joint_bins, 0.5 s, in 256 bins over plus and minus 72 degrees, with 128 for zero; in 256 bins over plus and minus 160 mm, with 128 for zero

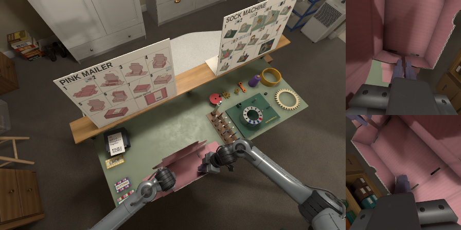R joints 14 39 -52 88 -64 -20 26, 268 -151 50, -21 42 -88, 96 -8 -27, 0. L joints -12 15 -48 102 -8 -83 -5, 213 31 64, 0 0 -100, -89 -45 0, 10. Torso joints 715. Base. Head 0 68. Camera 217 0 943, 37 0 -93, 0 -100 0

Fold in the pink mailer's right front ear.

132 126 131 126 122 128 139 0 128 128 128 128 128 128 128 33 128 128 128 128 128 128
